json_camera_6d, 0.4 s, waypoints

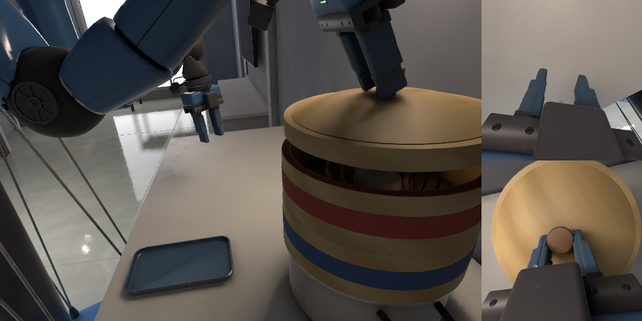R 163 -95 327, 52 76 39, 7 42 -91, 33. L -80 -71 758, 20 89 41, -69 42 -59, 41. Base. Camera 390, -9 -90 -42
{"right": {"position": [0.163, -0.095, 0.327], "rotation": [0.853, -0.496, -0.164, 0.067, 0.416, -0.907], "gripper": 0.033}, "left": {"position": [-0.080, -0.071, 0.758], "rotation": [0.700, 0.163, -0.696, -0.687, 0.421, -0.592], "gripper": 0.041}, "base": [0.000, 0.000, 0.000]}

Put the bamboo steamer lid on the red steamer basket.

{"right": {"position": [0.160, -0.075, 0.332], "rotation": [0.858, -0.488, -0.161, 0.067, 0.417, -0.906], "gripper": 0.000}, "left": {"position": [-0.080, -0.071, 0.758], "rotation": [0.699, 0.163, -0.696, -0.687, 0.421, -0.592], "gripper": 0.041}, "base": [0.000, 0.000, 0.000]}
